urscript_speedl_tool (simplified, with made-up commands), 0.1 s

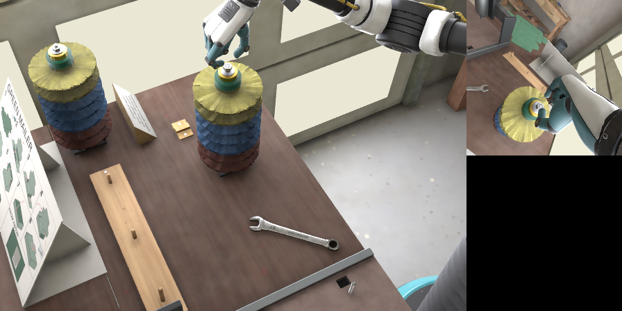R -12 890 899, 0 100 0, -79 0 -62, 15, tips 17 26 107, 18 68 108, 6 43 75, -10 40 66, -22 39 59. Base. Camera 1242, 0 81 59, 100 0 0

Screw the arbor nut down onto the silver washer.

speedl(in_tool([-0.010, -0.001, 0.014, 0.01, -0.02, 0.06]), a=5)
rq_move(216)
set_thumb([0.000, 0.000, 0.000])
set_index([0.000, 0.000, 0.000])
set_middle([0.000, 0.000, 0.000])
set_ring([0.000, 0.000, 0.000])
set_little([0.000, 0.000, 0.000])
set_base([0.000, 0.000, 0.00])
